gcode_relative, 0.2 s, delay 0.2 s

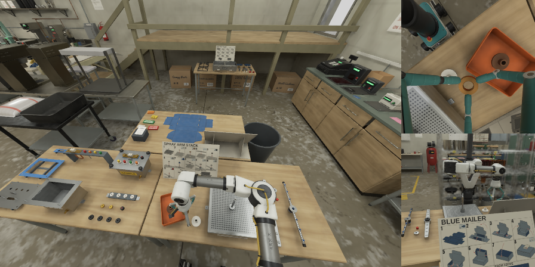R 420 133 74, 1 1 -100, 89 45 1, 37, tips 0 -24 167, 22 13 167, -22 12 167. Base. Camera 171 9 982, 72 9 -69, 13 -99 0

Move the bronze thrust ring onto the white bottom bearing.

G91 G1 X-2.4 Y-8.0 Z-19.0 A0.0 B0.2 C4.2 S22.2
